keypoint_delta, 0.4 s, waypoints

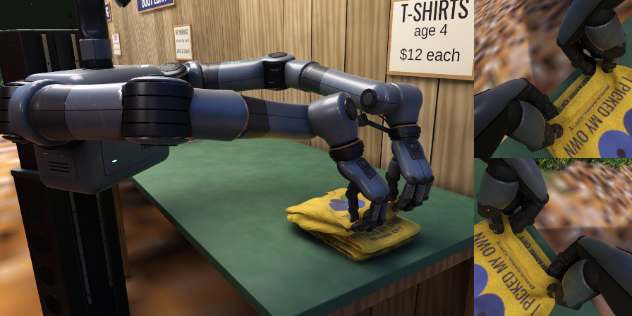R 232 360 739, -17 96 24, 74 29 -60, 2, tips 12 41 121, 24 57 124, 6 61 125, -13 54 121. L 333 358 810, -15 96 24, -30 -28 91, 2, tips 19 -40 122, 25 -59 125, 6 -58 125, -13 -53 121. Base. Camera 441, -1 29 96, 100 4 0

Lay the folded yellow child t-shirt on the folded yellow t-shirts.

R510512484500500500494498506t508523490i499485494m500490496r500500500 L510512486500500497497498506t501477489i499517493m500508497r500500501 B500500500
